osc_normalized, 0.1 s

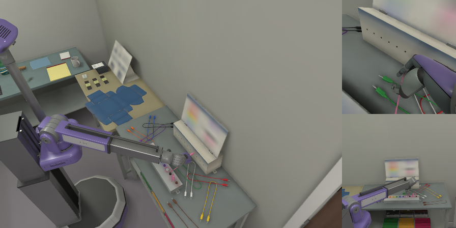R 765 -255 45, -17 28 -94, 93 37 -6, 8, tips 15 28 122, 15 66 123, 6 36 86, -9 32 79, -18 32 70. Base. Camera 445 -1112 1392, 21 68 -70, 95 -32 -3

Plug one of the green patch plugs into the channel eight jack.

[-0.011, 0.018, -0.012, 0.015, 0.004, 0.013, 0.84, 0.000, 0.000, 0.000, 0.000, 0.000, 0.000, -0.006, 0.002, 0.008, 0.000, 0.000, 0.000, 0.000, 0.000, 0.000, 0.000, 0.000, 0.000]
